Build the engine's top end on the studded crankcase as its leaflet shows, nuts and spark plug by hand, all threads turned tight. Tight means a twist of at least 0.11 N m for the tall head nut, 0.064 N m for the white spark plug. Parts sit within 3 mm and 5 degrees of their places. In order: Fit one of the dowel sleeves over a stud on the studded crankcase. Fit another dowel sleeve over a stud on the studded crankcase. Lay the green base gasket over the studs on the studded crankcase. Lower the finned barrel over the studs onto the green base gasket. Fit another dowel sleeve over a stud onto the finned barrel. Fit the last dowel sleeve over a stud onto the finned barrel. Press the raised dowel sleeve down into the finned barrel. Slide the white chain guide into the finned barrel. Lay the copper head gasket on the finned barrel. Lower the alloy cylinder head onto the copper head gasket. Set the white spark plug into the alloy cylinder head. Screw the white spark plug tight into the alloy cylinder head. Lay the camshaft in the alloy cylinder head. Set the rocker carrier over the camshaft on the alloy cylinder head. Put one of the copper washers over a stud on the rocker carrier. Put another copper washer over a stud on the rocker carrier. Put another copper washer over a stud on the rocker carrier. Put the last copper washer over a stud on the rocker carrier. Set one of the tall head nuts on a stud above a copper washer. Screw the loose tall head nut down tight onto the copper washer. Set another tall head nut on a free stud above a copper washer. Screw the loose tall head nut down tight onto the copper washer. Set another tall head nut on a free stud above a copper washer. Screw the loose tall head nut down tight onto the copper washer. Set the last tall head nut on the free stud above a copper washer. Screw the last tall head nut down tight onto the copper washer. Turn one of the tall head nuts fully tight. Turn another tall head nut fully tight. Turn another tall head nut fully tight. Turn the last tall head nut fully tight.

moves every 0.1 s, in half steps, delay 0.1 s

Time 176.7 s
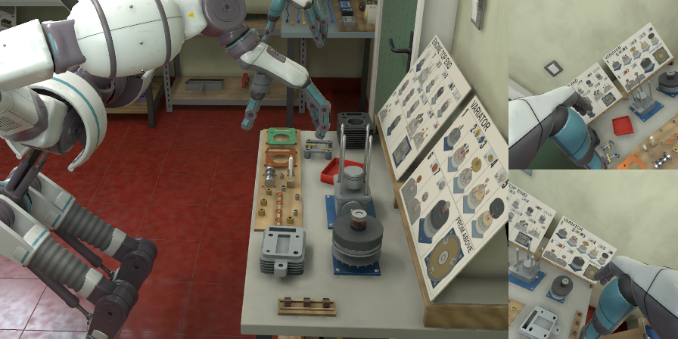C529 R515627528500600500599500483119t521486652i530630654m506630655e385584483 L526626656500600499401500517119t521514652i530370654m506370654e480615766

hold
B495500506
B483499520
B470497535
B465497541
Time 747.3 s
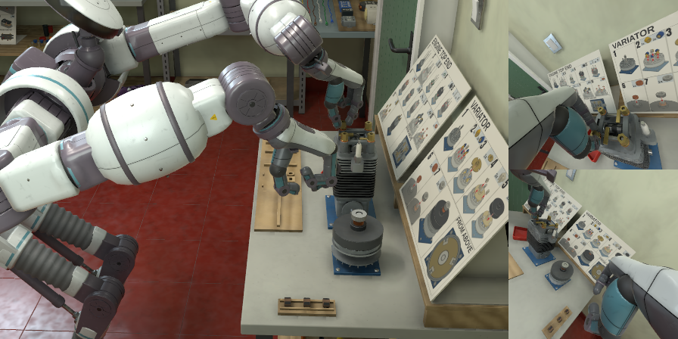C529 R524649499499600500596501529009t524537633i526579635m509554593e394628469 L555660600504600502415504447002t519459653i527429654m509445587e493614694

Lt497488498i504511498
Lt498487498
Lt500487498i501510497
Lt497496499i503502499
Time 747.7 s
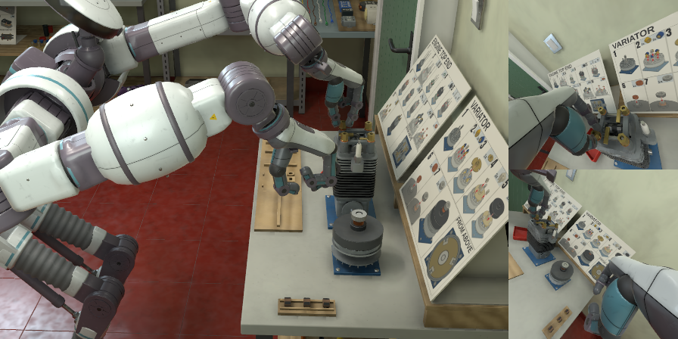C529 R524649499499600500596501529009t524537633i526579635m509554593e394628469 L555660600504600502415504447000t512456653i533434655m509445587e493614694

Lt496498500i504500500
Lt496500500i505498500
Lt499503500i502496500
L500502500t505506500i496493500
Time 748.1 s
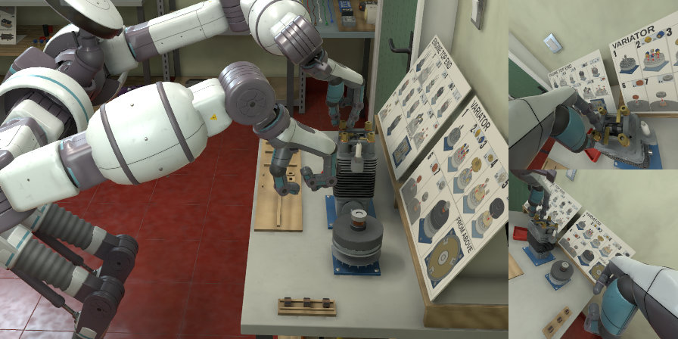C529 R524649499499600500596501529009t524537633i526579635m509554593e394628469 L555660601504600502415504447000t507455653i538433654m509445587e493614694

Lt511508500i489492500
L500500500t514507500i487494500
Lt511502499i491498499
Lt506496499i497504499
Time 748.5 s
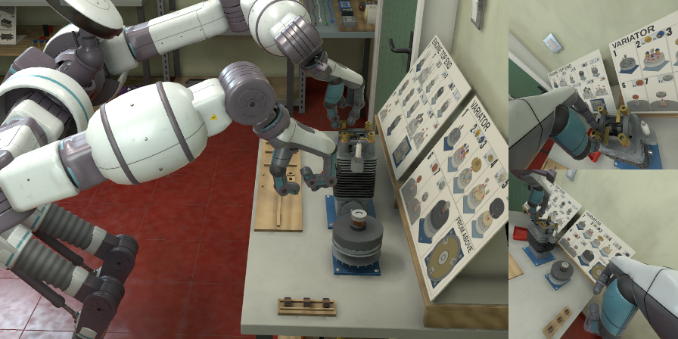C529 R524649499499600500596501529009t524537633i526579635m509554593e394628469 L555660601504600502415504447008t520463653i526425654m509445587e493614694

Lt502490498i500509498
Lt501489498i501511498
Lt498490498
Li502509498
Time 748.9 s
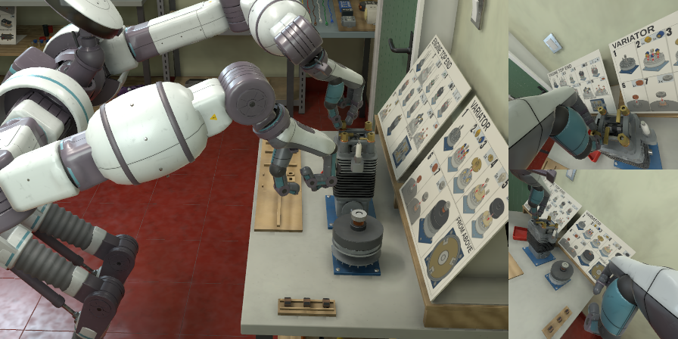C529 R524649499499600500596501529009t524537633i526579635m509554593e394628469 L555660601504600502415504447003t523460652i524428654m509445587e493614694

Lt497490498i503509498
Lt497490498i504510498
Lt497489498i505510497
Lt497488498i504510497
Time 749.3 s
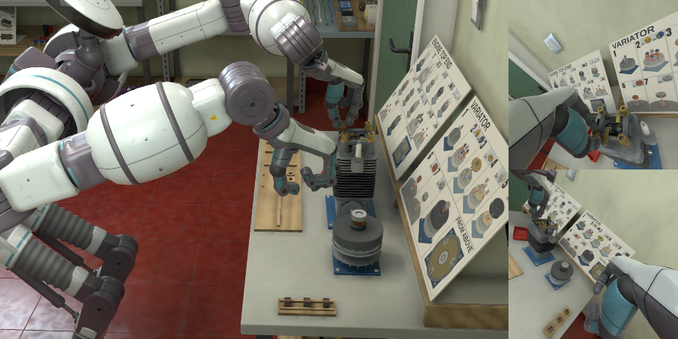C529 R524649498499600500596501529009t524537633i526579635m509554593e394628469 L555660600504600502415504447001t518459653i529430655m509445587e493614694

Lt497487498i503510497
Lt499487498i502510497
Lt501487498
Lt496497499i503500500
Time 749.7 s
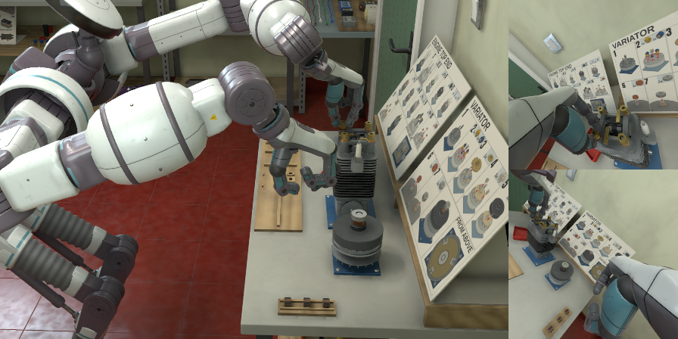C529 R524649499499600500596501529009t524537633i526579635m509554593e394628469 L554660601504600502415504447000t511455653i534435654m509445587e493614694

Lt495500499i505498500
Lt497502499i504497500
Lt502505500i498494500
Lt509508500i491492500
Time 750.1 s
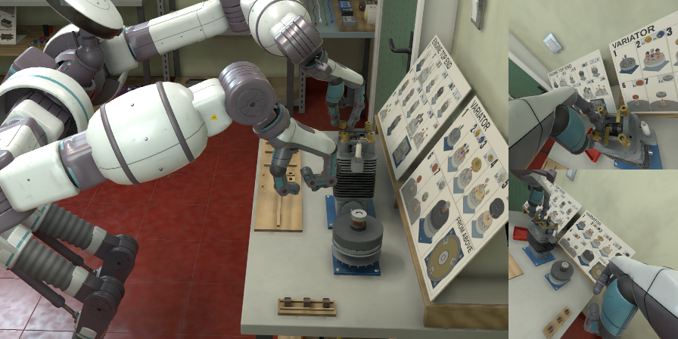C529 R524649499499600500596501529009t524537633i526579635m509554593e394628469 L555660601504600502415504447000t507455652i539432654m509445587e493614695

Lt514508500i487492500
Lt512504500i489496500
Lt508498500i495502500
Lt503492499i499508499
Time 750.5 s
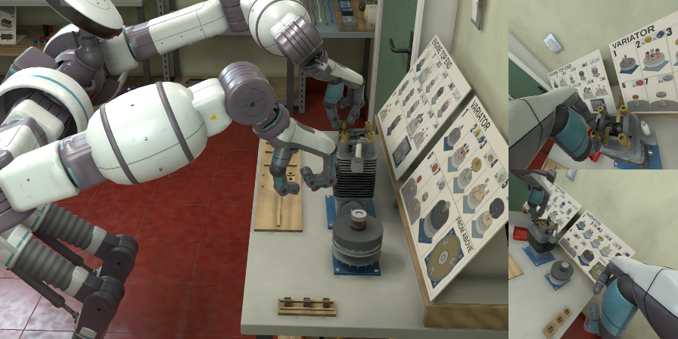C529 R524649499499600500596501529009t524537633i526579635m509554593e394628469 L555660601504600502415504447008t521463652i525424654m509445587e493614694

Lt501489498i501511498
Lt499490498i501510498
hold
Lt498491498i503509498
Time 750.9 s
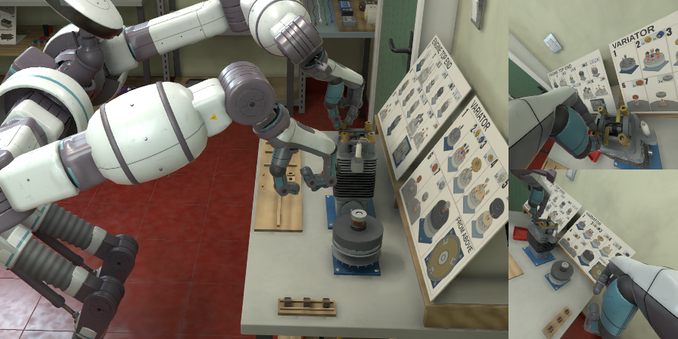C529 R524649499499600500596501529009t524537633i526579635m509554593e394628469 L555660601504600502415504447003t522460653i524429654m509445587e493614694

Lt497490498i504509497
Lt497489498i505510497
Lt496488498i504510497
Lt497487497i503510497
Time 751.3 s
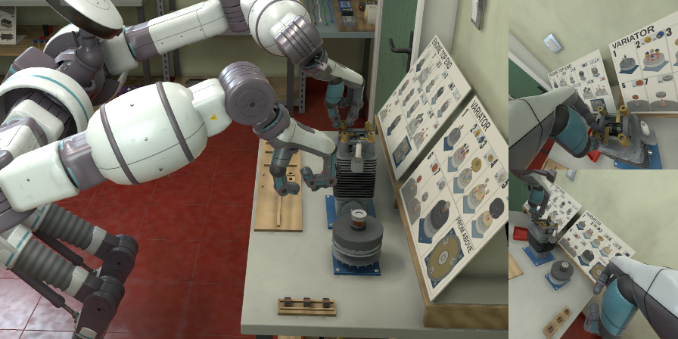C529 R524649499499600500596501529009t524537633i526579635m509554593e394628469 L555660600504600502415504447001t518459653i529430654m509445587e493614694

Lt498487498i502511498
Lt500487498i501510497
Lt497496500i503502500
Lt496499499i505498499
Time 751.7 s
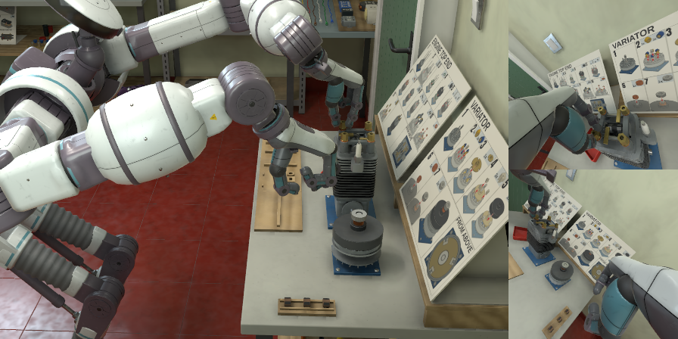C529 R524649499499600500596501529009t524537633i526579635m509554593e394628469 L555660600504600502415504447000t511455653i534435654m509445587e493614694

Lt496501500
Lt500504500i501495500
Lt506507500i494492501
Lt513508500i489492501
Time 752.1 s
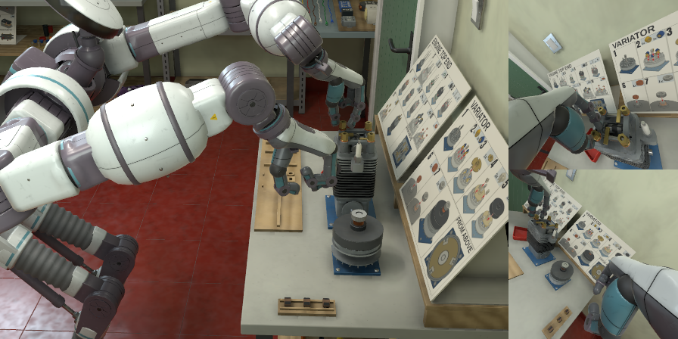C529 R524649499499600500596501529009t524537633i526579635m509554593e394628469 L555660601504600502415504447000t508457653i538431654m509445587e493614695

Lt514506500i488494500
Lt510501499i492500499
Lt505494499i497506499
Lt501490498i500511498
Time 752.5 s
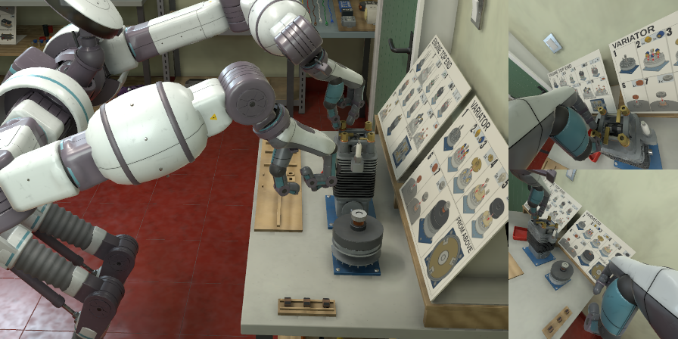C529 R524649499499600500596501529009t524537633i526579635m509554593e394628469 L555660601504600502415504447007t523462652i524425654m509445587e493614694

Lt499489498i501511498
hold
Lt498491498i502509497
Lt497490498i503509497
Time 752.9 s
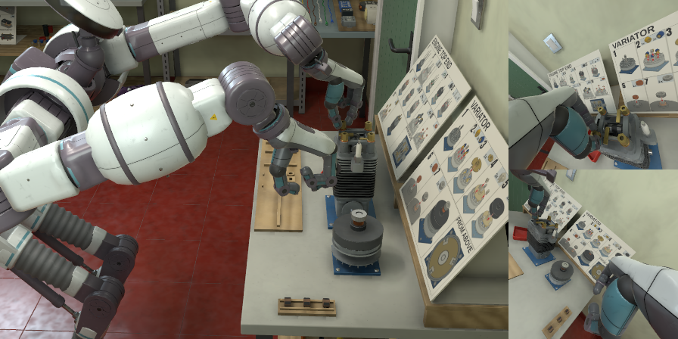C529 R524649499499600500596501529009t524537633i526579635m509554593e394628469 L555660600504600502415504447003t522460653i524429655m509445587e493614694

Lt497489498i505509497
Lt497488498i505510498
Lt497487498i504510498
Lt498487498i503511497
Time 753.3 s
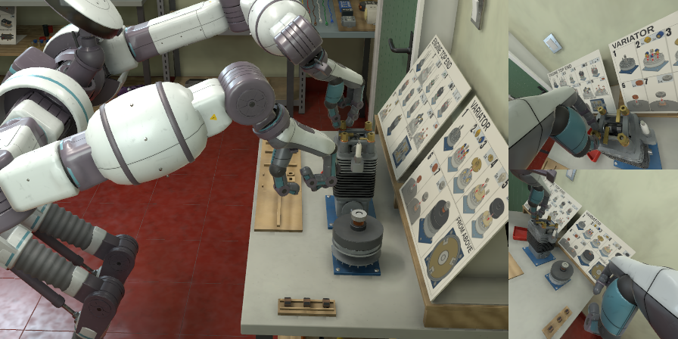C529 R524649498499600500596501529009t524537633i526579635m509554593e394628469 L554660600504600502415504447000t517458653i530431655m509445587e493614694

Lt499487498i501511497
Lt497495499i503503499
Lt496498499i503500500
Lt496500499i505498500
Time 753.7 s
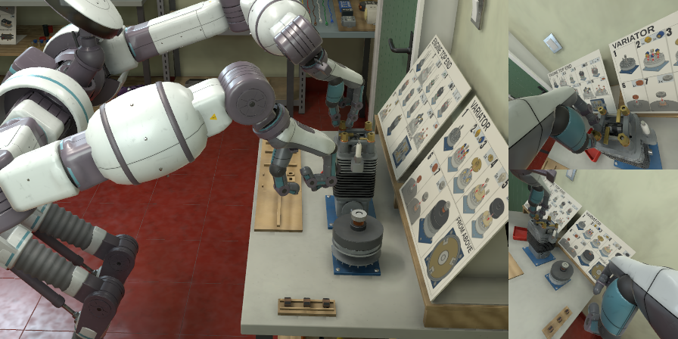C529 R524649499499600500596501529009t524537633i526579635m509554593e394628469 L555660601504600502415504447000t510455653i535434654m509445587e493614694

Lt498502500i502496500
Lt503506500i497493500
Lt510508500i491492500
Lt514507500i487493500
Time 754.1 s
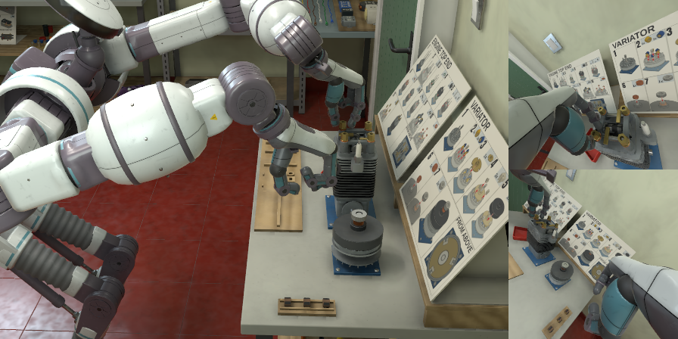C529 R524649499499600500596501529009t524537633i526579635m509554593e394628469 L555660601504600502415504447001t510458653i535429654m509445587e493614695

Lt511503500i490498500
Lt507497499i495504499
Lt503491498i500509498
Lt501489498i501511498
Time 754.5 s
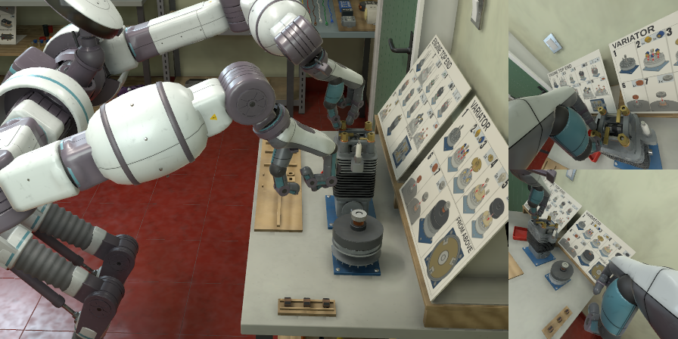C529 R524649499499600500596501529009t524537633i526579635m509554593e394628469 L555660601504600502415504447006t523461652i524427654m509445587e493614694

Lt499490498
Lt498491498i502509498
L500502500t498490498i503509497
Lt497490498i504509497
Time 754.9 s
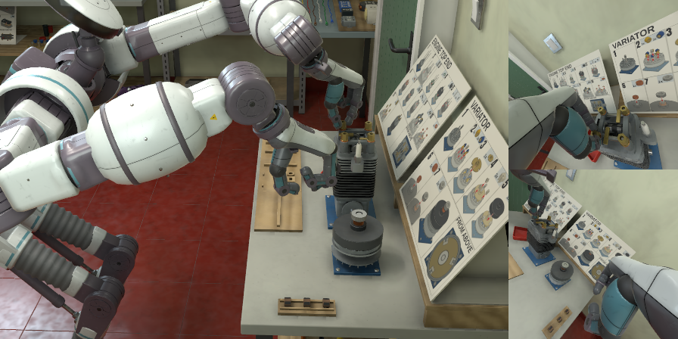C529 R524649499499600500596501529009t524537633i526579635m509554593e394628469 L555660600504600502415504447003t521460652i525429655m509445587e493614694

Lt497489498i505510497
Lt497488498i504510497
Lt497487498i503511497
Lt499487498i502511497
